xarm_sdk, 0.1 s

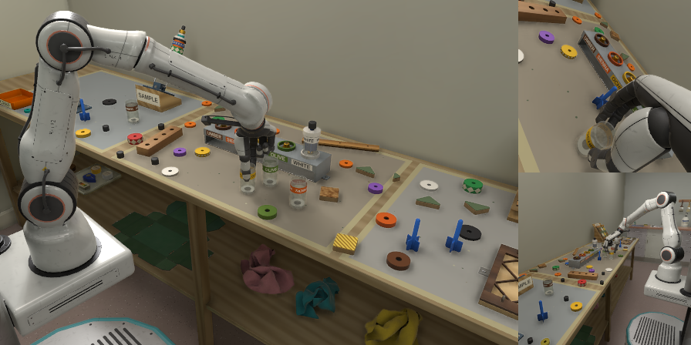R 566 -138 877, 0 0 -100, 77 64 0, 43, tips 21 34 177, 33 98 179, 9 99 178, -14 57 94, -31 56 84. Base. Camera -229 -932 1518, 63 59 -50, 69 -73 1
arm.set_servo_cartesian([566.3, -137.7, 876.9, 179.8, 0.0, 129.5])
arm.set_gripper_position(269)
arm.move_thumb(21.0, 34.2, 177.0)
arm.move_index(33.4, 97.9, 178.6)
arm.move_middle(8.7, 99.3, 177.7)
arm.move_ring(-13.9, 57.4, 93.8)
arm.move_little(-30.5, 55.9, 84.3)
base.move(0.0, 0.0, 0.0)

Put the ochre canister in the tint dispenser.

arm.set_servo_cartesian([566.2, -137.9, 877.2, 179.8, 0.0, 129.5])
arm.set_gripper_position(244)
arm.move_thumb(21.0, 33.3, 176.0)
arm.move_index(33.4, 96.9, 177.6)
arm.move_middle(8.7, 94.3, 177.8)
arm.move_ring(-13.9, 57.5, 93.6)
arm.move_little(-30.0, 56.1, 83.9)
